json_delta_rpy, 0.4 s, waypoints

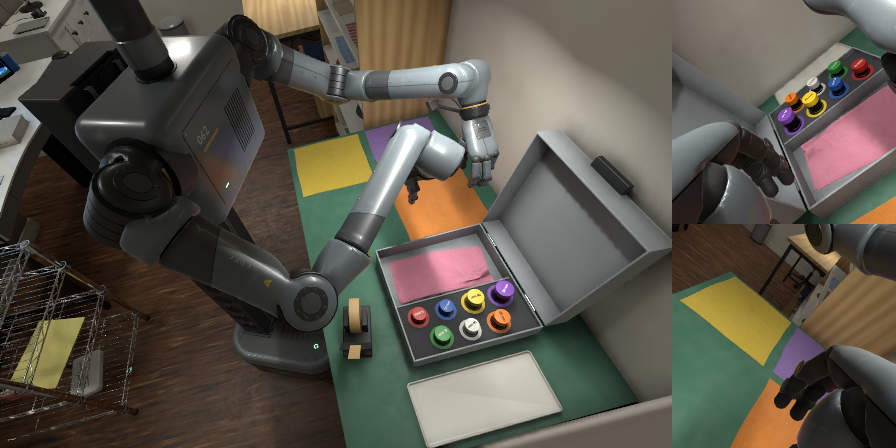R 459 119 954, 0 -1 -100, -41 91 0, 48, tips 16 14 124, 26 79 124, 6 79 125, -13 40 67. L 606 185 955, 0 0 -100, -42 91 0, 47, tips 16 -15 124, 26 -79 125, 6 -79 125, -13 -40 66. Base. Camera 476 -449 1599, -22 55 -80, 97 19 -13

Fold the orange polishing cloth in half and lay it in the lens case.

{"right": {"position": {"x": 8.5, "y": 99.3, "z": 3.7}, "rotation": {"roll": 0.4, "pitch": -0.2, "yaw": -0.5}, "grip": 0.51, "thumb": {"thumb_x": 0.1, "thumb_y": -0.4, "thumb_z": 0.0}, "index": {"index_x": -0.3, "index_y": 0.2, "index_z": 0.0}, "middle": {"middle_x": 0.0, "middle_y": -0.3, "middle_z": 0.0}, "ring": {"ring_x": -0.3, "ring_y": -0.1, "ring_z": 0.1}}, "left": {"position": {"x": 8.8, "y": 97.3, "z": 4.7}, "rotation": {"roll": 0.0, "pitch": 0.3, "yaw": -0.9}, "grip": 0.51, "thumb": {"thumb_x": 0.1, "thumb_y": 1.4, "thumb_z": 0.0}, "index": {"index_x": -0.2, "index_y": -1.3, "index_z": 0.0}, "middle": {"middle_x": 0.0, "middle_y": -1.2, "middle_z": 0.0}, "ring": {"ring_x": -0.1, "ring_y": 0.0, "ring_z": 0.1}}}
